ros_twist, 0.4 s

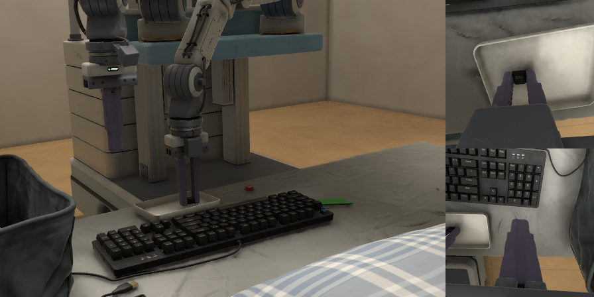R 669 -486 190, 0 0 -100, -8 -100 0, 0. L 574 -296 26, 1 0 -100, -7 -100 0, 17. Camera 1531 -820 405, -82 52 -24, 54 84 -3

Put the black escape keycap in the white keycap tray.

right_twist: {linear: {x: 0.000, y: 0.000, z: 0.000}, angular: {x: 0.00, y: 0.00, z: 0.00}}
right_gripper: {position: 0.000}
left_twist: {linear: {x: 0.000, y: 0.000, z: -0.004}, angular: {x: 0.00, y: 0.00, z: 0.00}}
left_gripper: {position: 0.032}
